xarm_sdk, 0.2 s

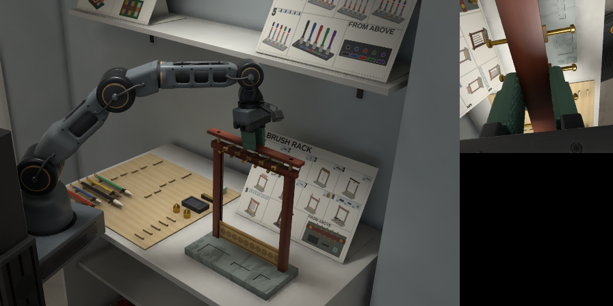R 322 -511 382, -4 -13 -99, -96 28 0, 27. Base. Camera -915 -1003 986, 82 37 -43, 42 -91 2
arm.set_servo_cartesian([321.9, -511.5, 381.7, 179.8, -7.9, -106.0])
arm.set_gripper_position(245)
base.move(0.0, 0.0, 0.0)

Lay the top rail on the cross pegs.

arm.set_servo_cartesian([322.0, -511.6, 376.1, 179.8, -7.9, -106.0])
arm.set_gripper_position(0)
